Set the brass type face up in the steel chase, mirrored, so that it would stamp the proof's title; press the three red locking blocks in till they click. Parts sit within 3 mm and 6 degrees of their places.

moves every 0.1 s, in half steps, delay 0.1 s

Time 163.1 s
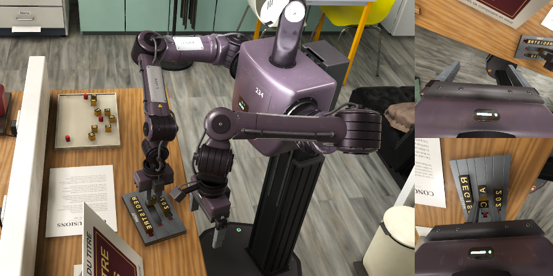C540 R485788511500600500590500544021e474692580 L520728440500600500455500589110e594654450

R501504504
hold
hold
R502498502
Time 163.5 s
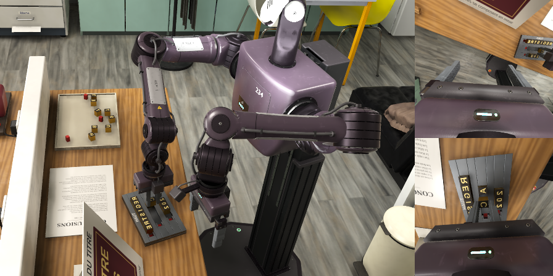C540 R485790511500600500590500544021e474693579 L520728440500600500455500589110e594654450

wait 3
R501498504
R499500506
hold
hold
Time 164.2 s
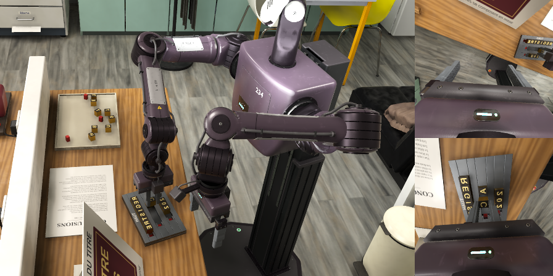C540 R484790512500600501590500544021e474693579 L520728440500600500455500589110e594654450

hold
R502502502
R502508502
R501514504
R501518504
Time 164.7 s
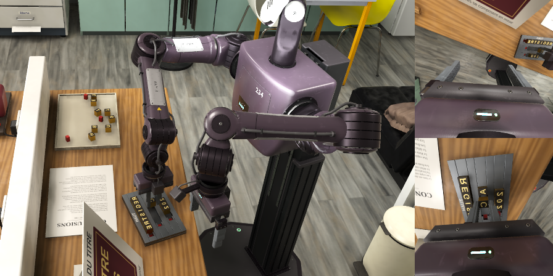C540 R485791512500600501590500544021e474693579 L520728440500600500455500589110e594654450

R499518504
R499516506
R499514506
R501510504
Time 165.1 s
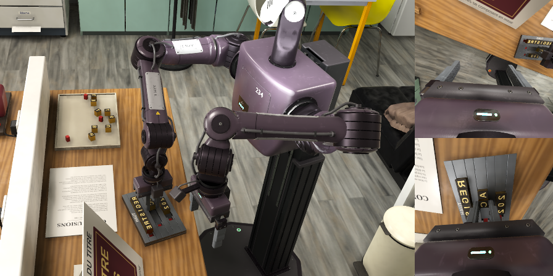C540 R484796512500600500590500544021e474696579 L520728440500600500455500589110e594654450

R499506504
hold
R501500506
hold
R501500506500500500500
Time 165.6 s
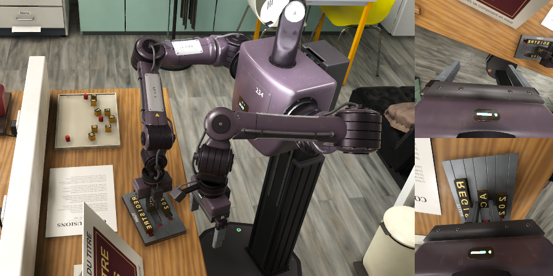C540 R484797512500600500590500544021e474697579 L520728440500600500455500589110e594654450

hold
R499500504500500500512
hold
hold
hold
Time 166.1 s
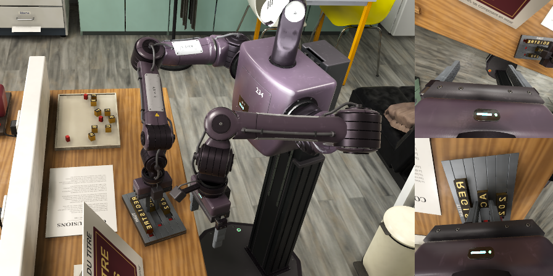C540 R484797512500600500590500544027e474697579 L520728440500600500455500589110e594654450

R503498504
hold
R502496502
R500490502
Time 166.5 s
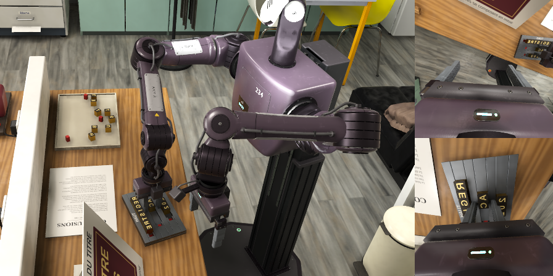C540 R484797513500600500590500544033e474697579 L520728440500600500455500589110e594654450

R500482502
R499472506
R496466513e498476512
R485468535500498500500e494474527
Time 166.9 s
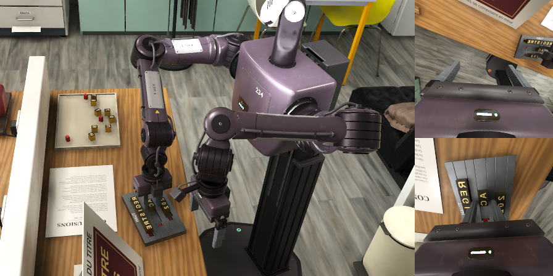C540 R484793513500600500590500544033e473693581 L520728440500600500455500589110e594654450

R472474559500494500500
R458484587500492500500
R445494607500492500500
R440498618500490500500e490488609
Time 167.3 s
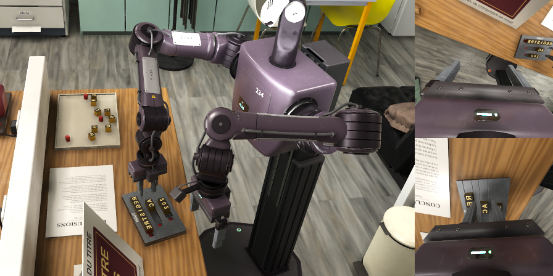C540 R478788524500600500588500548033e471690593 L520728440500600500455500589110e594654450

R439498622500490500500e499488607
R441498620500490500500e507492606
R441500620502490500500e515498601
R439500620502490500500e522498596
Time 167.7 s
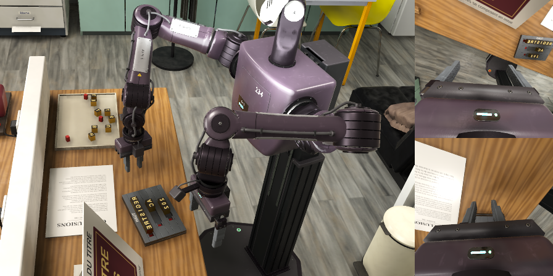C540 R462788554500600500583500555033e471688624 L520728440500600500455500589110e594654450

R439500620500490500500e527502591
R439498620500490500500e530508583
R439500622500490500500e533508572
R439500620500490502500
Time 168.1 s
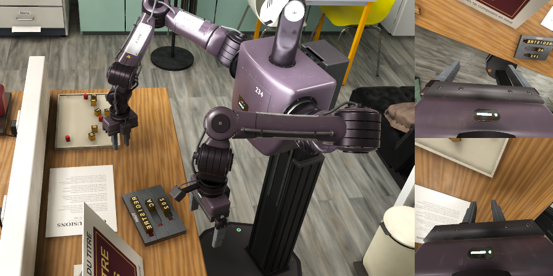C540 R448788580501600500579500561033e479689644 L520728440500600500455500589110e594654450

R440498618500490502500e530524554
R441498620502490502500
R441498620502490500500
R440500616502490500500
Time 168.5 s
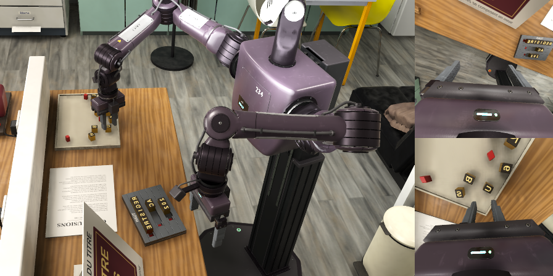C540 R435788607500600500574500567033e486693655 L520728440500600500455500589110e594654450

R443502609500490502500
R456504589500492502500
R469506563
R483506533502498502500
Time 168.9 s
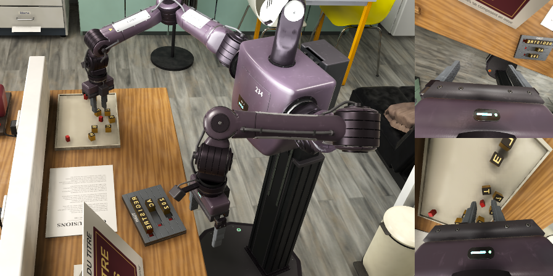C540 R423789629500600499570500572033e487695657 L519728440500600500455500589110e594654450

R494506513
R500504502
R504504499500500500500
hold
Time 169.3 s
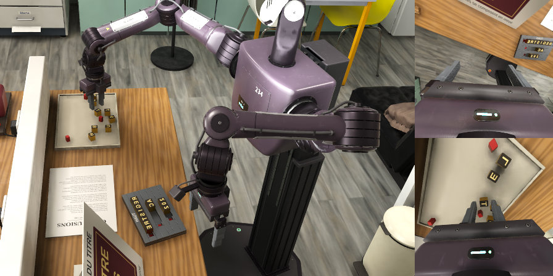C540 R421791632500600500569500572033e487695657 L519728440500600500455500589110e594654450

hold
hold
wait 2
R503496495
hold
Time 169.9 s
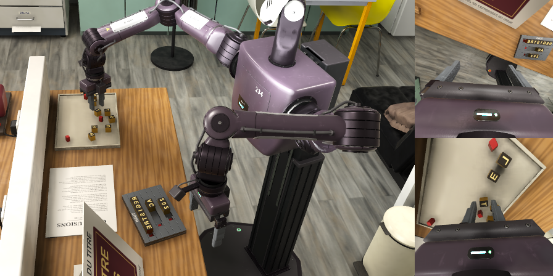C540 R422791632500600500569500572033e487695657 L519728440500600500455500589110e594654450

hold
hold
R502506500
R502516500e493516495
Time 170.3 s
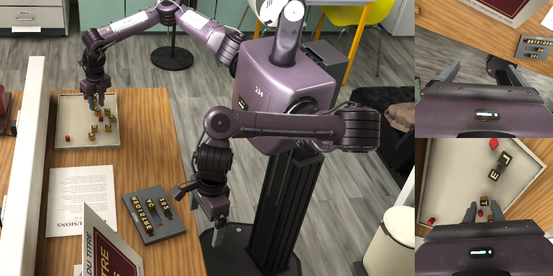C540 R422791631500600500569500572033e486695657 L519728440500600500455500589110e594654450

R502520500
R502520502
R502514498
R504510499
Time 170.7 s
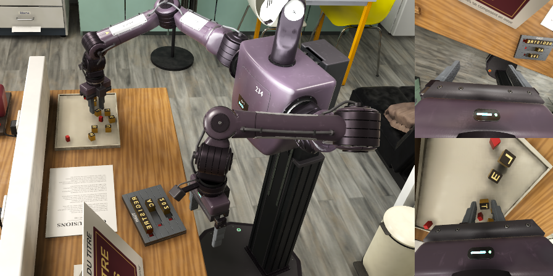C540 R421796631500600500569500572033e486698656 L519728440500600500455500589110e594654450

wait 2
R502498500
hold
R502498500500500500467
hold
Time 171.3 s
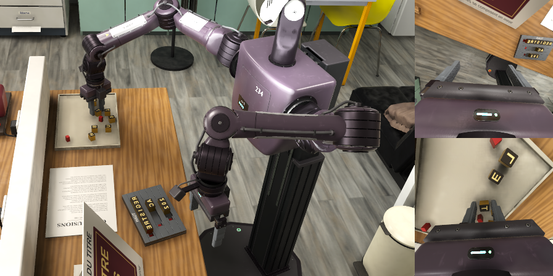C540 R421797632500600500569500572033e485698656 L519728440500600500455500589110e594654450

hold
hold
hold
hold
R504496499
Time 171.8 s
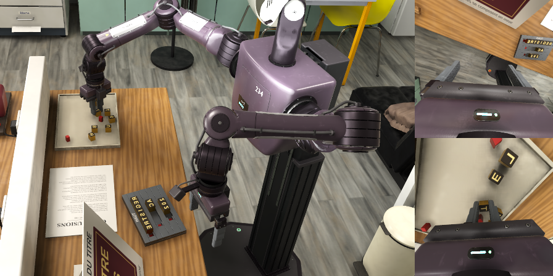C540 R421797632500600500569500572021e485698656 L519728440500600500455500589110e594654450

R504488499
R502478498
R502468498
R504460497
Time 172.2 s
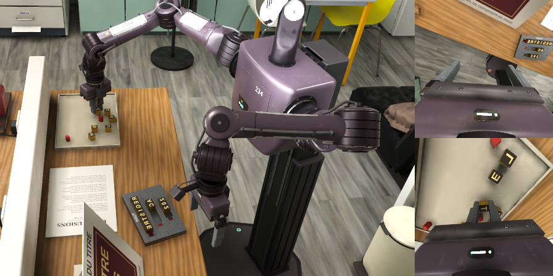C540 R421795631500600500569500572021e486698657 L519728440500600500455500589110e594654450

R510460486500492500500
R518468471500480500500
R532482443500464500500
R548492414500446500500
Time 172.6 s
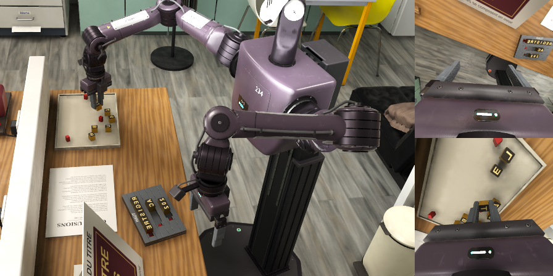C540 R424787627500600500561500579021e487696658 L519728440500600500455500589110e594654450

R557496393500432500500
R564496382500424500500
R565498379500422500500e470484458
R565498379500422500500e464478445
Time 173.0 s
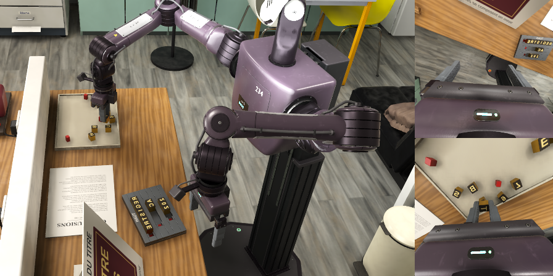C540 R436787603500600501512500599021e483694653 L519728440500600500455500589110e594654450

R567496379498422498500e463478437
R567498379498422498500e461482427
R566498381500422500500e461484415
R566498381500422500500e464484404
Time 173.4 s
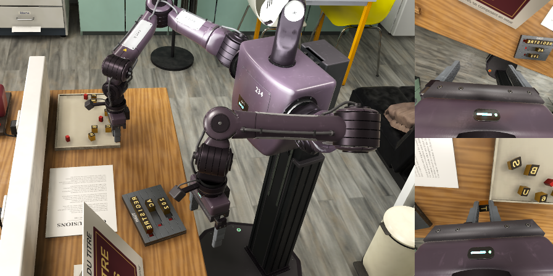C540 R451787576500600500454500589021e475689637 L520728440500600500455500589110e594654450

R565498379498422500500e471482395
R565498379498422500500
R566498381500424498500
R566498381500424498500
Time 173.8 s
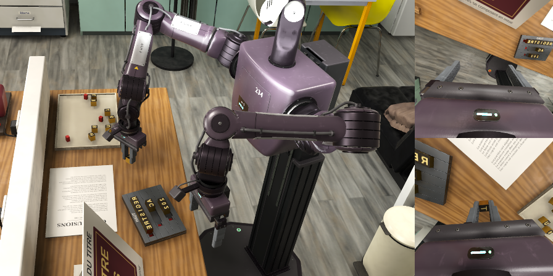C540 R463787552499600500415499553021e471687619 L520728440500600500455500589110e594654450

R563498380498422500500
R564498382498422500500
R561498388498426500500e529492381
R554500401498434500500e537492392
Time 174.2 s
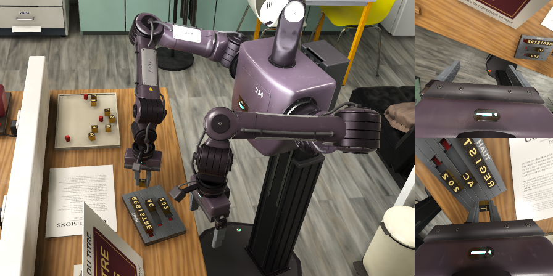C540 R479787522500600500401500489021e474685586 L520728440500600500455500589110e594654450

R542502425498450500500
R528506454500468500500
R513508480500484500500
R504506497
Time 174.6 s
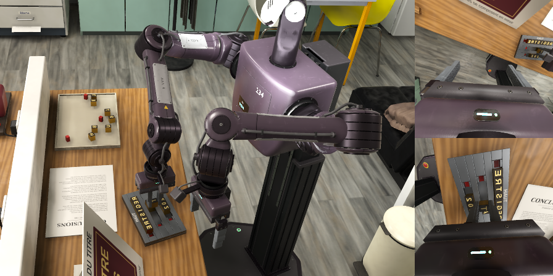C540 R486788508500600501409500458021e479684574 L520728440500600500455500589110e594654450

R500504502
R500502502498500500500
hold
hold
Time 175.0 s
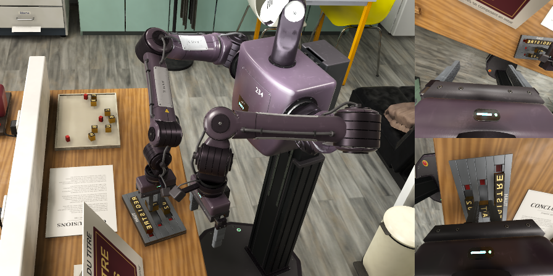C540 R487789507500600500410500455021e479685573 L520728440500600500455500589110e594654450

hold
R501500504
hold
R501504504
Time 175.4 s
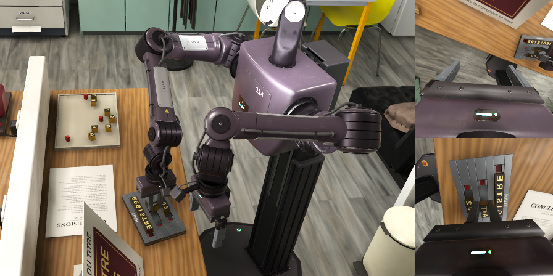C540 R487790507500600500410500456021e479685573 L520728440500600500455500589110e594654450

R499510506
R499516506
R499518504
R501518504
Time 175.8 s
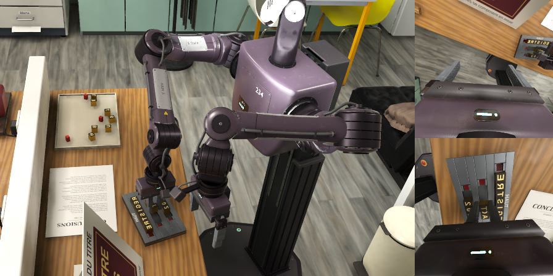C540 R486793508500600500410500456021e478687573 L520728440500600500455500589110e594654450

R501516506
R501512506
R499510506
R499506504
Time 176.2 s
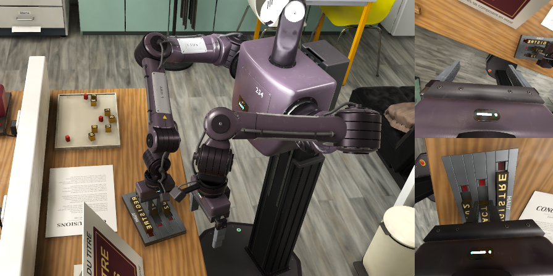C540 R486796508500600500410500456021e478689573 L520728440500600500455500589110e594654450

R501502504
hold
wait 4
R499500506
hold
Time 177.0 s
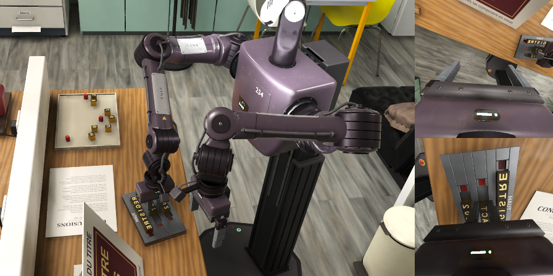C540 R486797508500600500410500456021e478690573 L520728440500600500455500589110e594654450

hold
R501498504500500500512
hold
hold
hold
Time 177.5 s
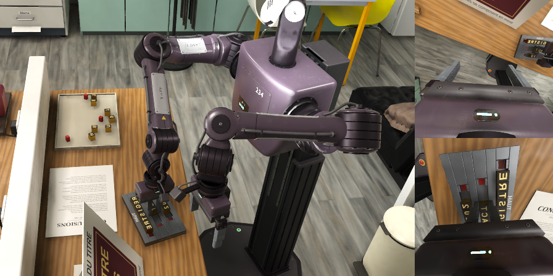C540 R486797509500600500410500456021e478690573 L520728440500600500455500589110e594654450

hold
hold
hold
R502492502
R501484504
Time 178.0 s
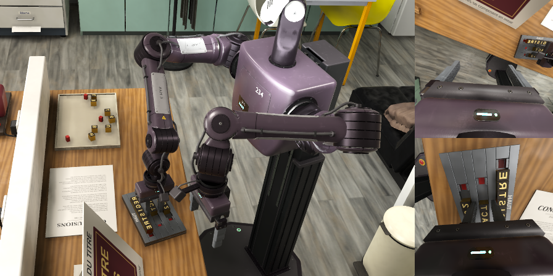C540 R486797509500600500410500456033e478690573 L520728440500600500455500589110e594654450

R499474506500502500500
R497466510500506500500
R488466530500520500500
R475472552500536500500
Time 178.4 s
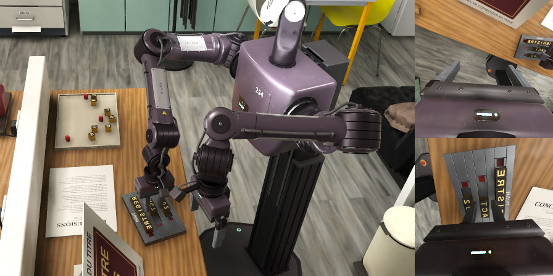C540 R485791510500600500409500459033e477686578 L520728440500600500455500589110e594654450

R461484580500554500500
R450492600500568500500
R446498613500576500500
R444500615500580500500
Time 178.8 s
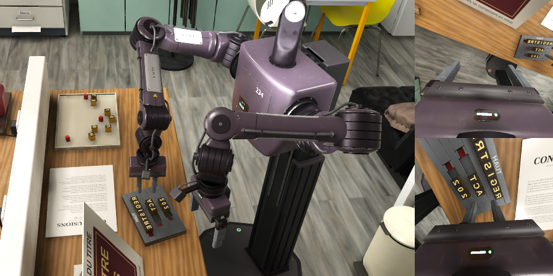C540 R476788529500600500400500503033e470686599 L520728440500600500455500589110e594654450

R444500615500580500500e495508608
R444498615500580500500e505506606
R444498613500580500500e513512603
R444500615502580500500e518518598
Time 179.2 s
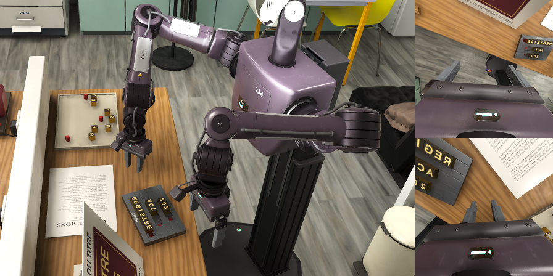C540 R463788554500600499420500560033e471688624 L520728440500600500455500589110e594654450

R444500615502580500500e525516591
R444500615500580500500e533514586
R444498615500580500500e533518574
R444498613500580500500e534516566
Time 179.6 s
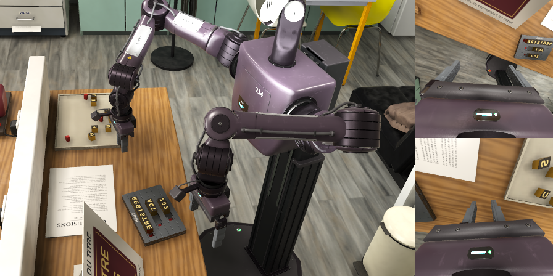C540 R452788576500600500463500593033e476691640 L520728440500600500455500589110e594654450

R444500613502580500500
R444500613502578500500
R446498613502578502500
R446498613500580502500
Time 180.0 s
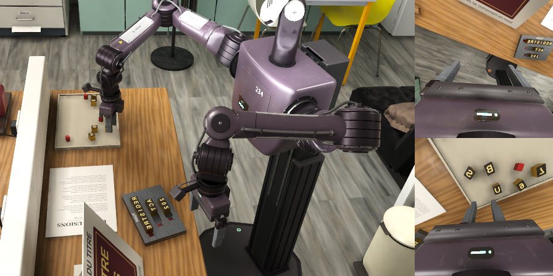C540 R439788601501600500524500597033e484695654 L520728440500600500455500589110e594654450

R446498613500580500500
R443498611502580500500
R445498609502578502500e497498496
R448500603500574502500
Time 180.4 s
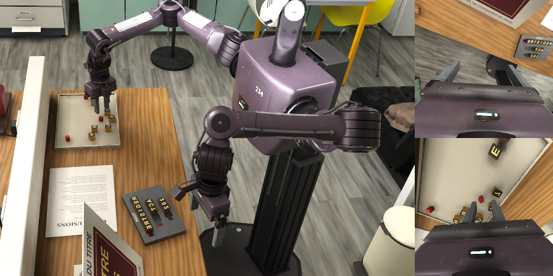C540 R426788627501600500576500565033e488698659 L520728440500600500455500589110e594654450

R458502585500560502500
R470506561502544500500
R483506535502524500500
R494506513502510502500
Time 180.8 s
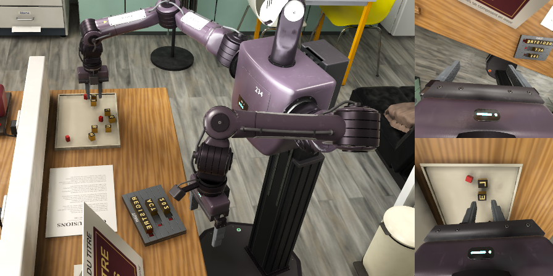C540 R416790647501600500598500521033e486699656 L519728441500600500455500589110e594654450

R502506502
R504504499
hold
hold
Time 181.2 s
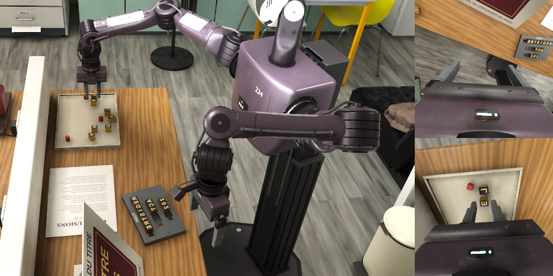C540 R415791648500600500598500519033e486699656 L520728440500600500455500589110e594654450

hold
hold
R504496497
R505496495
hold
